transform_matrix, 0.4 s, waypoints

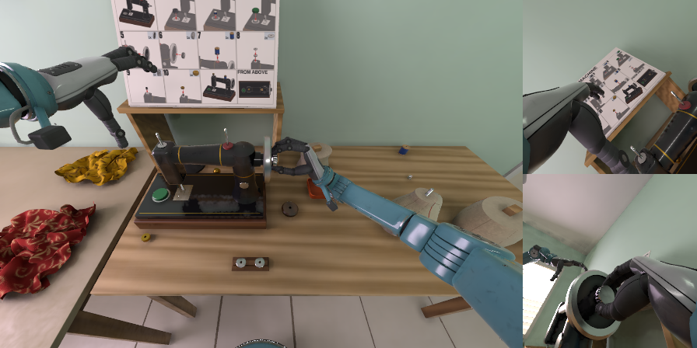R 566 -39 206, 0 100 -1, 33 1 94, 32, tips 15 22 124, 24 68 125, 7 68 125. L 534 237 367, 56 -18 -81, -77 26 -58, 96, tips 15 32 111, 21 -124 111, 4 -125 112. Base. Head 0 46. Camera 184 0 539, 70 0 -72, 0 -100 0
right matrix: -0.942 0.334 -0.001 0.566 0.001 0.006 1.000 -0.039 0.334 0.942 -0.006 0.206; gripper: 0.032; thumb: 0.015 0.022 0.124; index: 0.024 0.068 0.125; middle: 0.007 0.068 0.125
left matrix: -0.316 -0.769 0.555 0.534 -0.949 0.258 -0.182 0.237 -0.003 -0.584 -0.812 0.367; gripper: 0.096; thumb: 0.015 0.032 0.111; index: 0.021 -0.124 0.111; middle: 0.004 -0.125 0.112
base: 0.000 0.000 0.000
head: 0.001 0.799

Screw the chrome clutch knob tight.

right matrix: -0.401 0.916 0.004 0.566 0.003 -0.003 1.000 -0.040 0.916 0.401 -0.001 0.207; gripper: 0.015; thumb: 0.017 0.043 0.119; index: 0.023 0.057 0.123; middle: 0.006 0.060 0.122
left matrix: -0.316 -0.769 0.555 0.534 -0.949 0.258 -0.182 0.236 -0.003 -0.584 -0.812 0.367; index: 0.022 -0.125 0.110
